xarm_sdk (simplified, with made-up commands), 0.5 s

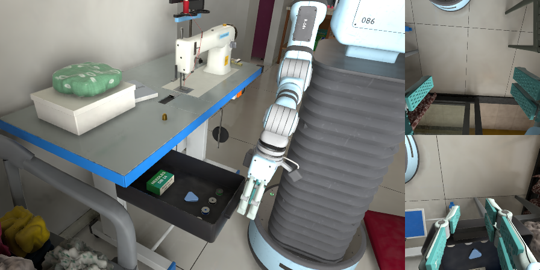R 520 -200 52, 16 -9 -98, 98 -7 17, 42. L 552 212 282, 0 0 -100, 0 100 0, 120. Camera 1037 -134 552, -79 -32 -52, -41 91 6
right.set_servo_cartesian([519.7, -199.8, 52.0, 170.4, 4.2, 85.2])
right.set_gripper_position(301)
left.set_servo_cartesian([552.2, 212.2, 282.5, 180.0, 0.0, 180.0])
left.set_gripper_position(850)

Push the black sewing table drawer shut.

right.set_servo_cartesian([514.7, -270.9, 51.2, 170.0, 4.0, 85.2])
left.set_servo_cartesian([552.1, 212.3, 282.5, 180.0, 0.0, 180.0])
